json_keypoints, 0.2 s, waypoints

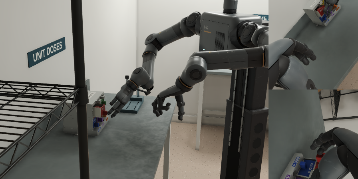R 585 -158 114, 52 -38 -76, 59 81 0, 72, tips 17 2 124, 28 91 125, 6 91 125, -13 40 67. L 522 290 252, 0 1 -100, -58 81 1, 72, tips 17 -2 124, 28 -91 125, 6 -91 124, -13 -40 66. Base. Camera 1152 1401 771, -38 -87 -31, -92 40 0
{"right": {"points": [522.3, -112.9, 205.4, 558.0, -195.5, 113.6, 611.9, -121.0, 113.7], "thumb": [16.9, 2.2, 123.8], "index": [27.6, 90.5, 124.7], "middle": [5.6, 90.8, 124.8], "ring": [-13.1, 40.2, 66.7]}, "left": {"points": [521.4, 288.8, 371.6, 495.0, 327.4, 251.8, 548.5, 252.3, 251.3], "thumb": [16.7, -2.3, 123.8], "index": [27.6, -90.8, 125.0], "middle": [5.6, -91.1, 124.1], "ring": [-13.1, -40.1, 66.4]}, "base": [0.0, 0.0, 0.000]}

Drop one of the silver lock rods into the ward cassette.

{"right": {"points": [521.8, -112.4, 202.6, 560.3, -197.0, 113.8, 614.4, -122.3, 114.0], "thumb": [17.1, 2.2, 123.8], "index": [27.8, 90.7, 124.7], "middle": [5.6, 91.0, 124.8], "ring": [-13.1, 40.2, 66.8]}, "left": {"points": [521.4, 288.7, 371.6, 494.9, 327.3, 251.9, 548.4, 252.1, 251.4], "thumb": [16.7, -2.4, 123.8], "index": [27.8, -91.2, 125.0], "middle": [5.6, -91.2, 124.0], "ring": [-13.2, -40.2, 66.1]}, "base": [0.2, 0.0, 0.000]}
